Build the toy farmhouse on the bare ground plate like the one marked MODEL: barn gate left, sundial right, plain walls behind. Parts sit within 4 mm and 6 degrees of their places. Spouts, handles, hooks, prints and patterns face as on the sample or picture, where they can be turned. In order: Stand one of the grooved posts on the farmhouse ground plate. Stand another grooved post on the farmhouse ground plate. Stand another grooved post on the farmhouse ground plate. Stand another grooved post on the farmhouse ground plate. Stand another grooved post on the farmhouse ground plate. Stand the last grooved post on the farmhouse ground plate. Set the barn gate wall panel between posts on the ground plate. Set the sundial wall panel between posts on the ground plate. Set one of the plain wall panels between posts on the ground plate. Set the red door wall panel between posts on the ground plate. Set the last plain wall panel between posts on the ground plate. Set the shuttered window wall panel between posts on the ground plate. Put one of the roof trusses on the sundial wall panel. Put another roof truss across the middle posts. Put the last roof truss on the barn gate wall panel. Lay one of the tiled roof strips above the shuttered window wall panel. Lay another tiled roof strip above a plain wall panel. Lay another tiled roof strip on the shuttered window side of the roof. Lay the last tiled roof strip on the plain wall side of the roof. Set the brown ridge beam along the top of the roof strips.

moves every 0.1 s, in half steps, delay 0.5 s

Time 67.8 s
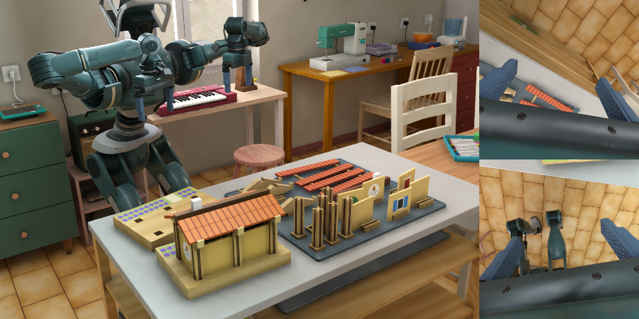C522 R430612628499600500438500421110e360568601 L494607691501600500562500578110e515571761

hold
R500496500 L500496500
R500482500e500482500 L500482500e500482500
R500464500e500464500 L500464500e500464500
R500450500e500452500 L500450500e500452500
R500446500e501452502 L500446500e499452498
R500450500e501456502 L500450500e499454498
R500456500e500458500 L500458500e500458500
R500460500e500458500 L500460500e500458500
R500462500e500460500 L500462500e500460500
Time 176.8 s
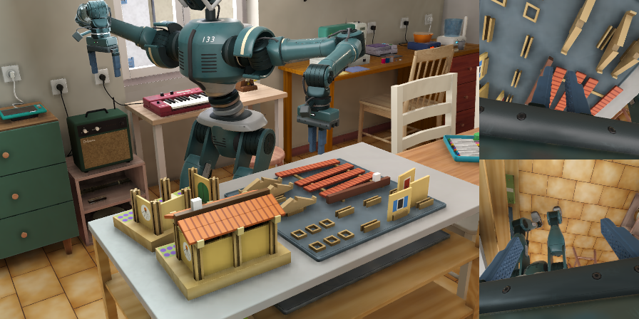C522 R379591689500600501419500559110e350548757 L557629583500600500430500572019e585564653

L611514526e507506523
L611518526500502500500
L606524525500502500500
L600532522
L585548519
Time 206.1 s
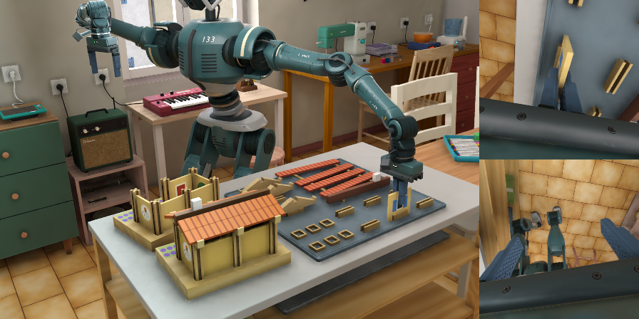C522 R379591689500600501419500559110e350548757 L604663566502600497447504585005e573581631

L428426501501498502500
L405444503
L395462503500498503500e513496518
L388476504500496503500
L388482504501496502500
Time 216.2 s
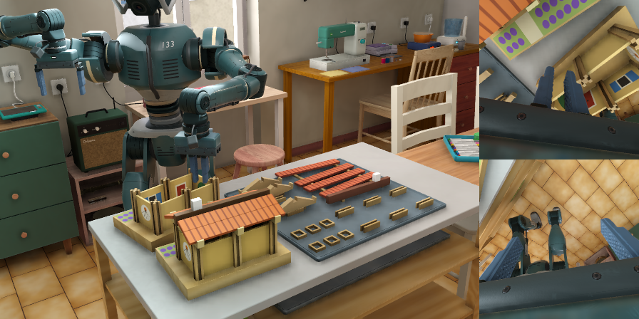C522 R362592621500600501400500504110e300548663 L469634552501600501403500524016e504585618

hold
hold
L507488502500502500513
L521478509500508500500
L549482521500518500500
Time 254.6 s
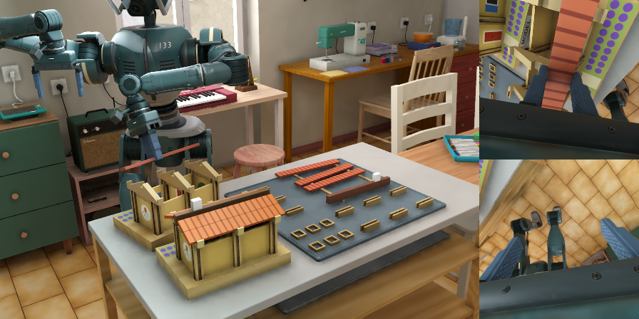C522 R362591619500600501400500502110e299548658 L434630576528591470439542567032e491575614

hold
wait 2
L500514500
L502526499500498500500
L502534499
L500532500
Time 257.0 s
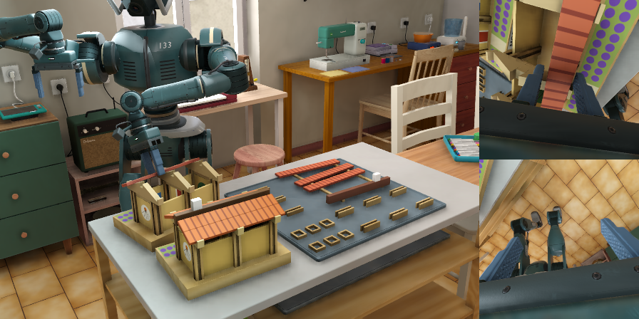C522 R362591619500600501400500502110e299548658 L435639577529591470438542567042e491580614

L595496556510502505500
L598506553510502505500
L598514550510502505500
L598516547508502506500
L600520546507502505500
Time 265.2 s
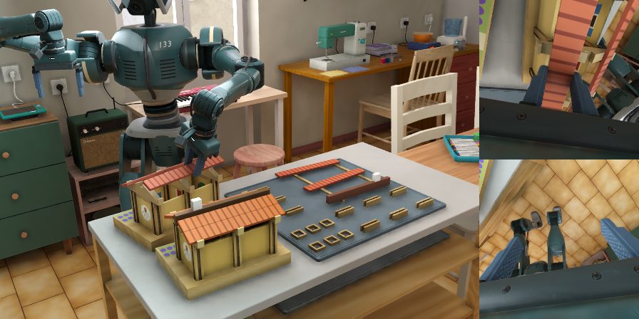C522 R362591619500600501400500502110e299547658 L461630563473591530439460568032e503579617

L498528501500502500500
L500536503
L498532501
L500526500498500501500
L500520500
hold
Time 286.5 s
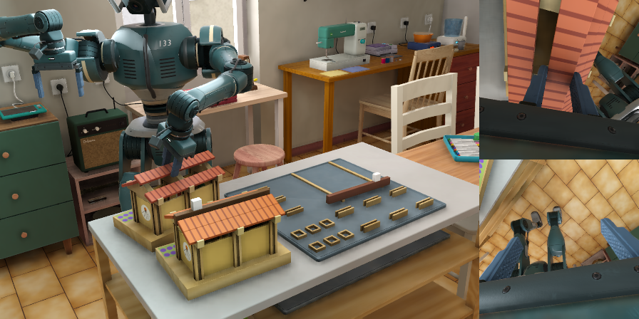C522 R362591619500600501400500502110e299547658 L446632564473591530440459569032e495581615

L500500500500500500510
L500500500500500500505
hold
hold
hold
hold
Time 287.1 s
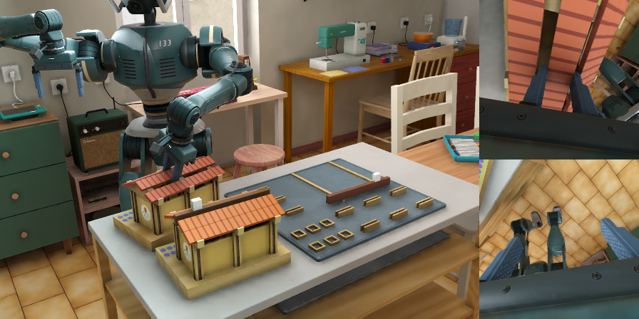C522 R362591619500600501400500502110e299547658 L446635564473591530439460568032e494582615

L503486495
L511470491502498499500
L533460493503488495500
L556460497505476490500
L568472505505468488500
L567486511504466486500
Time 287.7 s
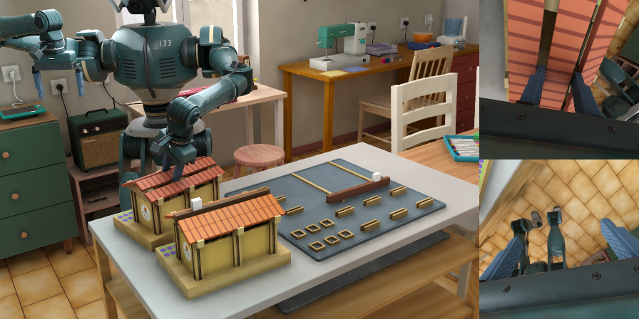C522 R362591619500600501400500502110e299547658 L446633564473591530439459568037e494582615

L567494514505466485500
L566496515505464485500
L564502516507464486500
L564504516505464488500
L565506518505464488500
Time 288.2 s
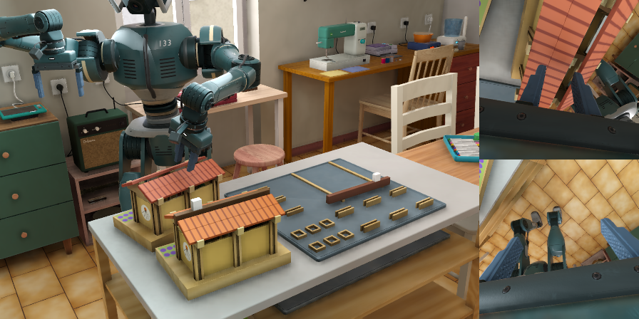C522 R362591619500600501400500502110e299547658 L461626564475593527421464550037e504577618

L564506519504464486500
L564506519504466486500
L562506518505466488500
L562508518504464489500
L561510519502464487500
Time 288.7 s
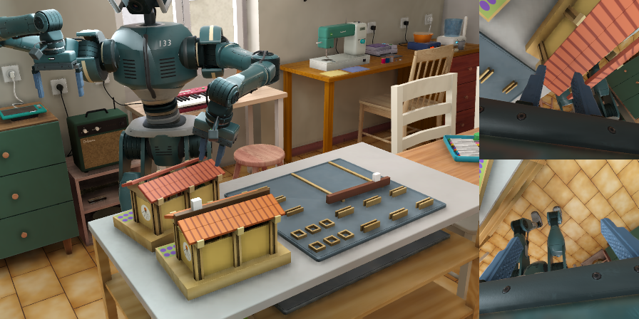C522 R362591619500600501400500502110e299547658 L477626568478594525407472523037e518576624

L561510519502464487500
L561508519504464489500
L562510520504464489500
L562510520504464489500
L561512519502462490500
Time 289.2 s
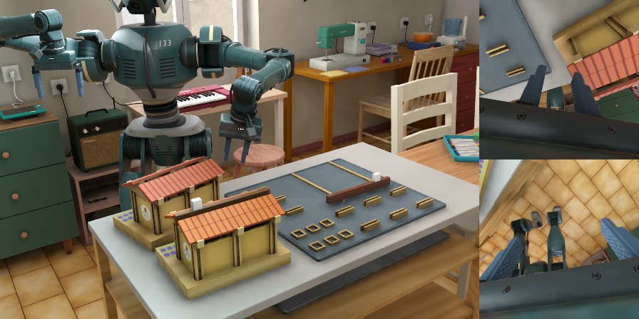C522 R362591619500600501400500502110e299547658 L493628573481596521402483491037e529576633

L561512519502462490500
L562512520501464489500
L561512519501464489500
L561512519501464492500
L561512519501462492500
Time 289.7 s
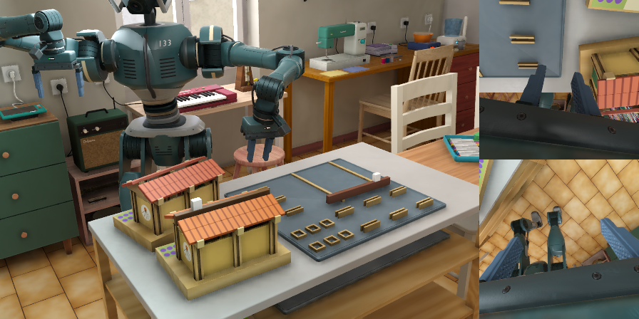C522 R362591619500600501400500502110e299547658 L509631578484597517410493458037e537576641

L562512520501462492500e520494533
L561512519501464492500
L561512519501464492500
L561516519501462492500
L562516520499462490500
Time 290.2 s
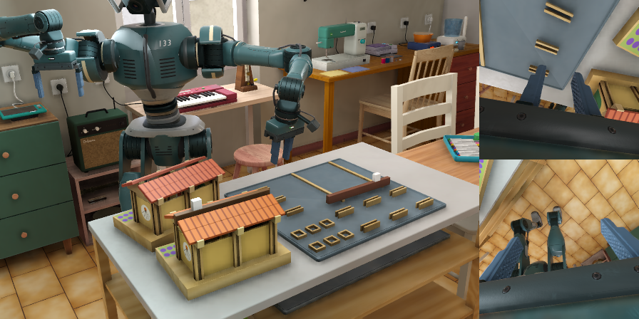C522 R362591619500600501400500502110e299547658 L526634583488598513429501430037e543576650

L559514520498464491500
L561514519499464493500
L561516519499462493500
L561518519499462493500
L562518520498462494500
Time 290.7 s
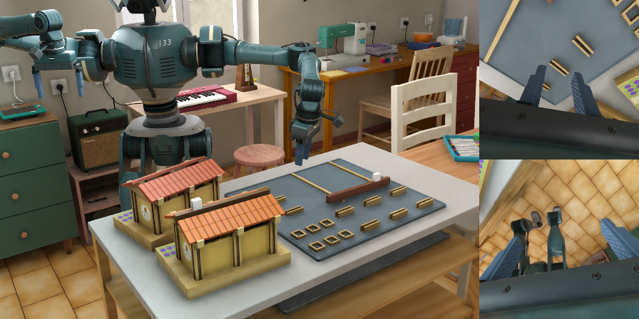C522 R362591619500600501400500502110e299547658 L543638589492599510460506409037e548576658

L562518520498462494500
L562520520498462494500
L561522519498464494500
L561524519496462493500
L561526519496462493500
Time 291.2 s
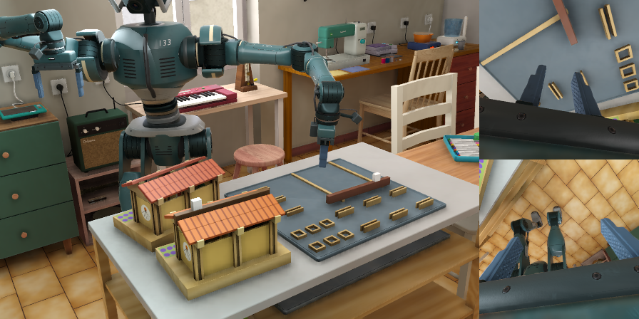C522 R362591619500600501400500502110e299547658 L560643594495600506494505400037e550577664

L562530520496462495500
L561538519496464495500
L556544516496466495500
L539542512497476497500
L522536507499488498500
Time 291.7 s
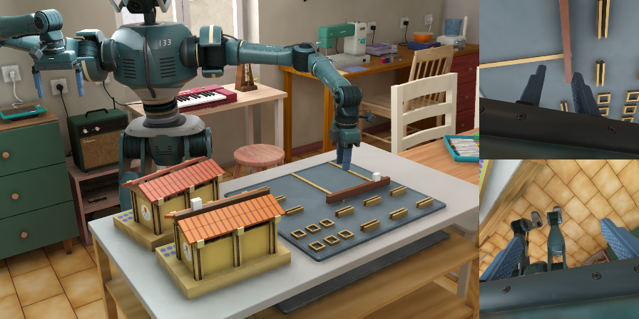C522 R362591619500600501400500502110e299547658 L576649599499600502528502404037e551578667

L507520502
hold
hold
L500500500
L500502500500500500490
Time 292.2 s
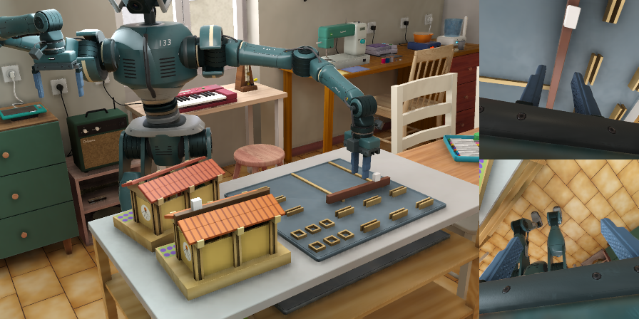C522 R362591619500600501400500502110e299547658 L586659602500600500548500412037e550582665

L500508500
L497516500
L497526500
L500534500498498501500
L500530500
L500522500500500500500
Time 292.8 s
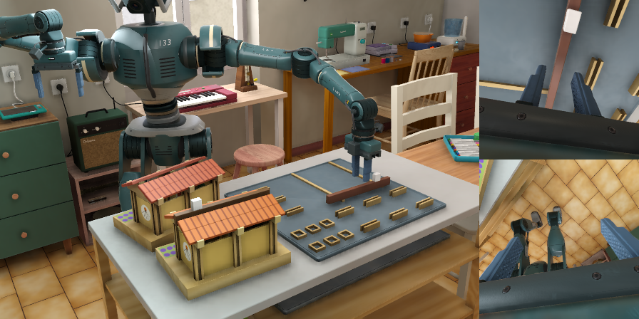C522 R362591619500600501400500502110e299547658 L586660602501600499548499412027e550582665

L500510500
hold
hold
L500500500
L500500500500500500473
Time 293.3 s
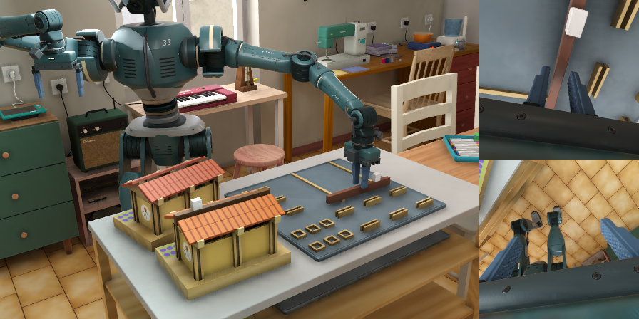C522 R362591619500600501400500502110e299547658 L586667602500600499549499413027e549585663

hold
hold
hold
hold
hold
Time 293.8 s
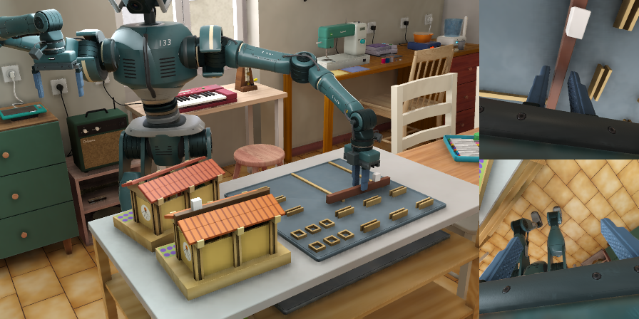C522 R362591619500600501400500502110e299547658 L586668602500600499549499413022e549585662

L500484500
L499464498
L489434496500506500500
L476414494500514500500
L460416490500524500500
L444430487500534500500
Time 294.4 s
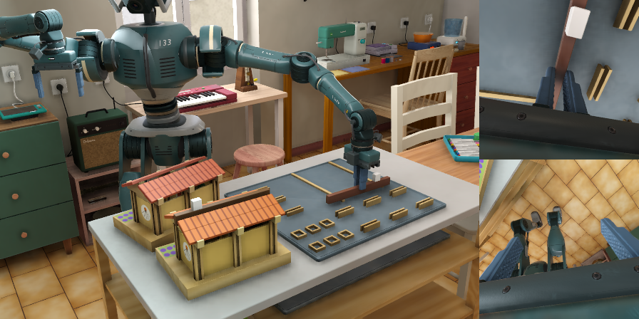C522 R362591619500600501400500502110e299547658 L586667602500600499549499413013e549585663

L436446484500538500500
L434456485501538502500
L434462485501540502500
L434466485500540500500
L436470484500538500500
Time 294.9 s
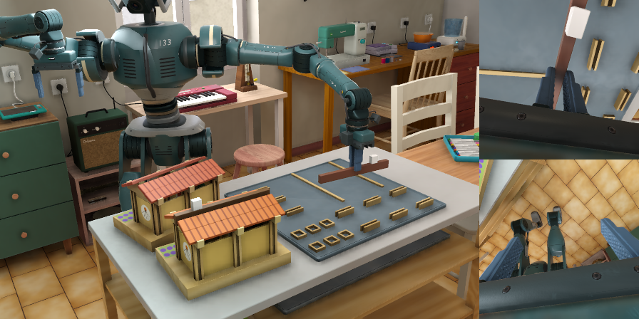C522 R362591619500600501400500502110e299547658 L578648600501600499534499406013e552578670

L436472484500538500500
Re500502500 L434476485501538502500e498490489
L434478485501538502500
L436476484498538501500
L434478485500540500500
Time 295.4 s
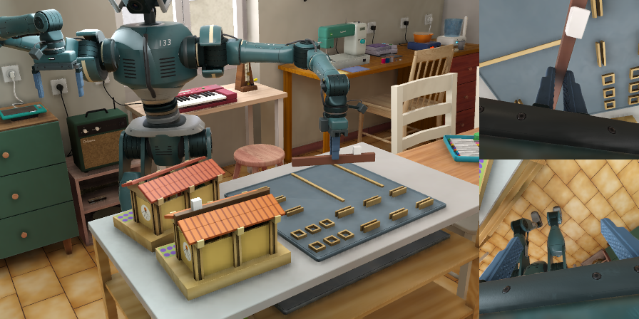C522 R362591619500600501400500502110e299547658 L559637596501600499495499400013e552576672

L436480487500538500500
L436480484500538500500
L436480484500538500500
L436482484501540502500
L434482485501540502500
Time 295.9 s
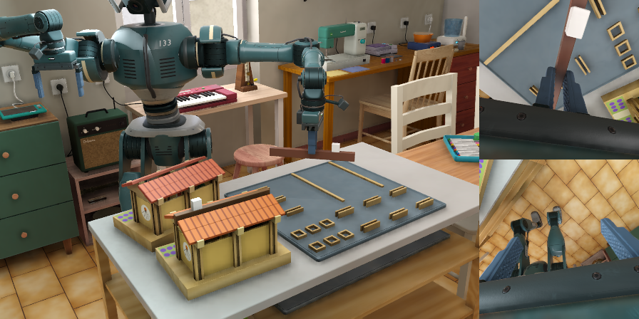C522 R362591619500600501400500502110e299547658 L542631592501600499460499408013e551575668

L436482487500538500500
L437482485500538500500
L436484484500538500500e483486467
L436486484500538500500
L434484485500538500500
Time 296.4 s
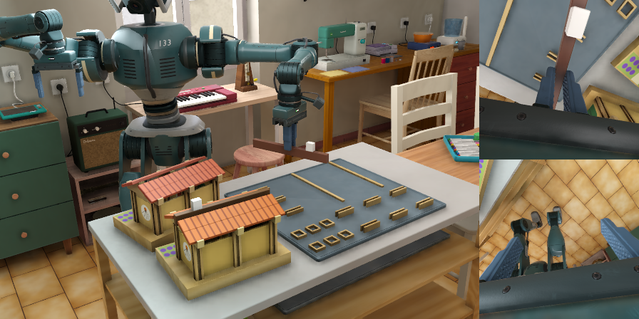C522 R362591619500600501400500502110e299547658 L525626588500600499431500428013e549574661

L436484487500538500500
L437486485500538500500
L437486485500538500500
L436486484500538500500
L436486484500540500500
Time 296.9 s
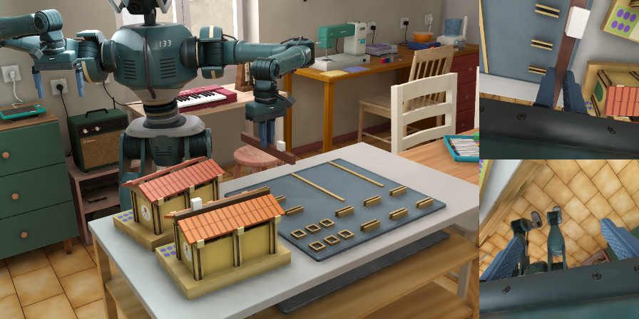C522 R362591619500600501400500502110e299547658 L510622584500600499412500453013e544571652

L436486484500540500500
L437488485498538501500
L437488485498538501500
L437490485500538500500
L434490485500538500500
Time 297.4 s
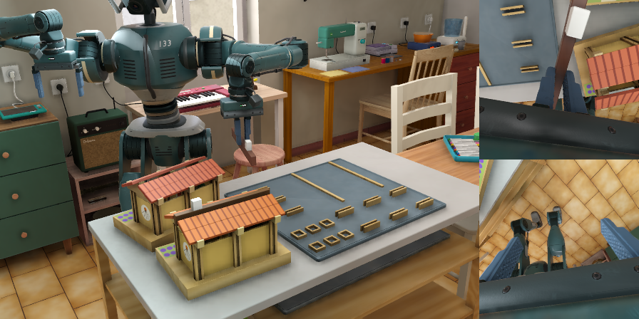C522 R362591619500600501400500502110e299547658 L492618580501600499400501490013e537570641

L434490485500538500500
L436492484500540500500
L436494484500538500500
L436496484500538500500
L437500485500538500500e451492471
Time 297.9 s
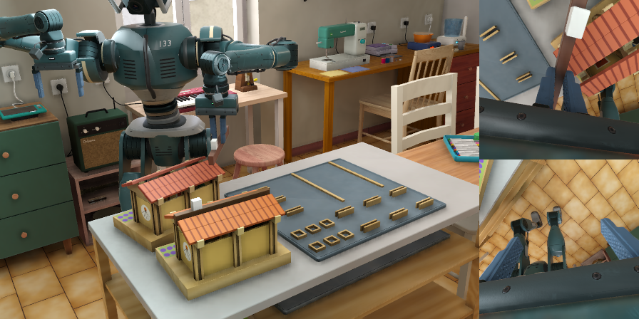C522 R362591619500600501400500502110e299547658 L475615576500600499403500525013e528569632

L437506485498538501500
L437514485498538501500
L440524485500536500500
L460530490500524500500
L480532496500512500500
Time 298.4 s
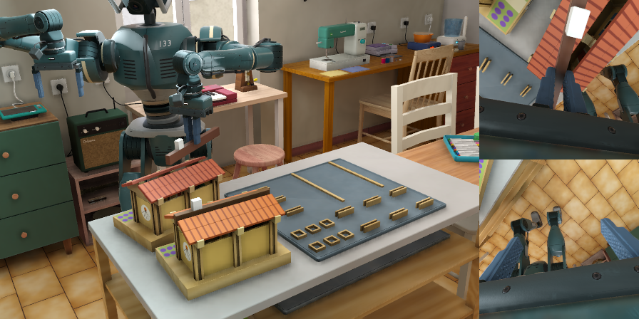C522 R362591619500600501400500502110e299547658 L459614572500600500416501554013e515567623

L496520498
L500508500
hold
hold
hold
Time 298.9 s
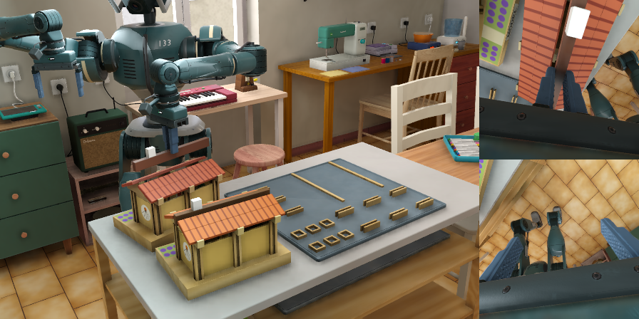C522 R362591619500600501400500502110e299547658 L447621570500600500433500574013e505570618

L500514500
L500528500
L500536500500502500500
L500532500
L500528500
L500522500
L500516500
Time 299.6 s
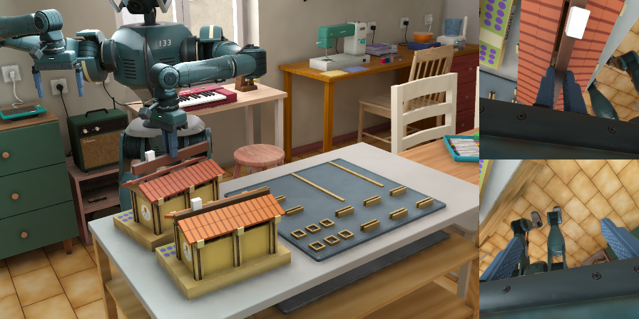C522 R362591619500600501400500502110e299547658 L447624569500600500432501574013e505572618

L500512500
L500506500
hold
hold
L500502500500500500510
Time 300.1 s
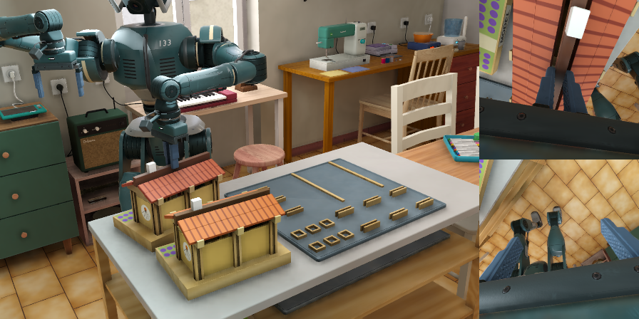C522 R362591619500600501400500502110e299547658 L447631569500600499433501574013e505575618

L500502500500500500507
hold
hold
hold
hold
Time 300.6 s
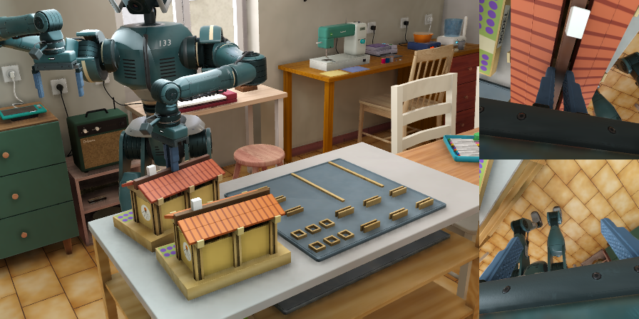C522 R362591619500600501400500502110e299547658 L447632569500600499433501574019e505575618

L500484500500500500540
L500464500500500500540
L500434503500500500540
L499414508500500500540
L499412535500500500540
L498428565500500500540
L497452589500500500540
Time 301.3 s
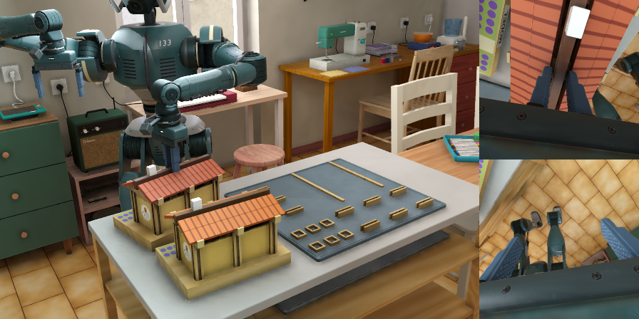C522 R362591619500600501400500502110e299547658 L447630569500600499433501574031e505574618

L498470602502500499539
L498484605e538482523
L496492600e530486519
L498496578
L499498551
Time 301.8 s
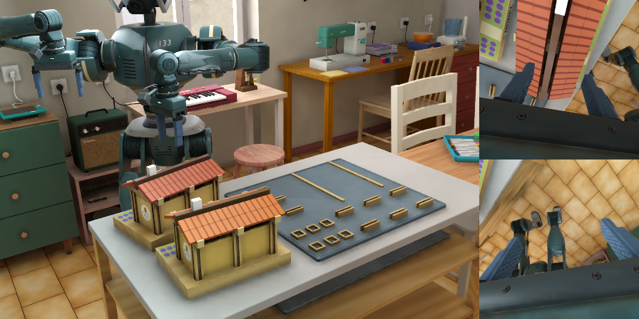C522 R362591619500600501400500502110e299547658 L447611579500600499433501574076e511565621

L498500525
hold
hold
hold
hold
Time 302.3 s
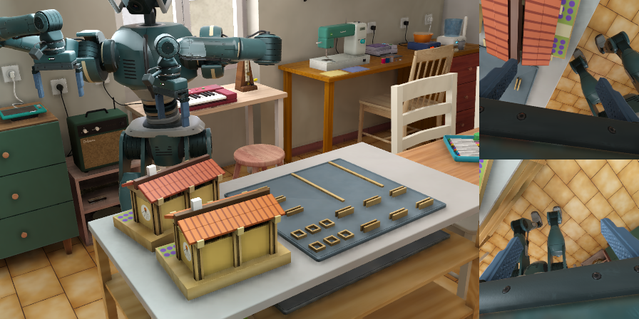C522 R362591619500600501400500502110e299547658 L446607602501600499433502574110e518563625

hold
hold
hold
L501500502
hold
L500500500
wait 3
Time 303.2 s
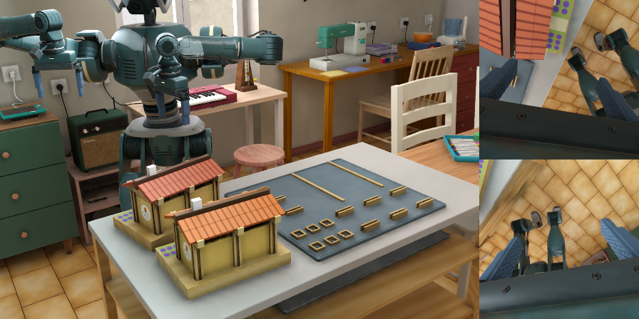C522 R362591619500600501400500502110e299547658 L446607604501600499433501574110e518563625

hold
hold
hold
hold
hold
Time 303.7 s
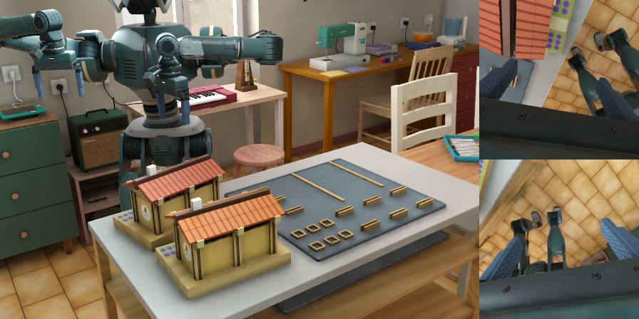C522 R362591619500600501400500502110e299547658 L446607604501600499433501574110e518563625

hold
hold
hold
hold
hold
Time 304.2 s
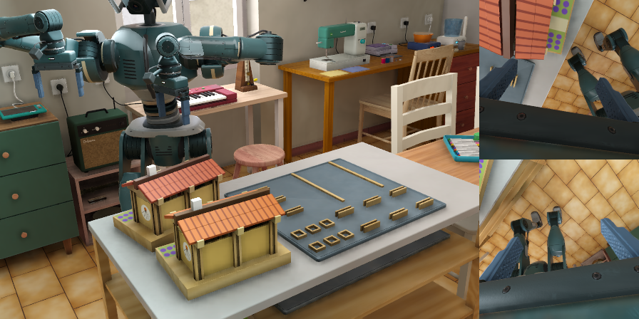C522 R362591619500600501400500502110e299547658 L446607604501600499433501574110e518563625

done
